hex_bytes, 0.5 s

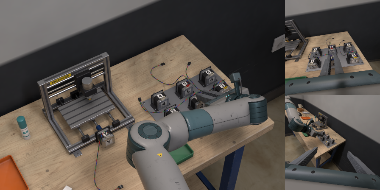R 526 980 1026, -80 52 30, 27 -12 95, 128. L 168 1156 1012, -44 56 70, 85 0 53, 13. Camera 1236, -2 75 66, 100 2 0

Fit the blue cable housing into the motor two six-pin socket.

8018008018008008000007D07F8820800800800F20
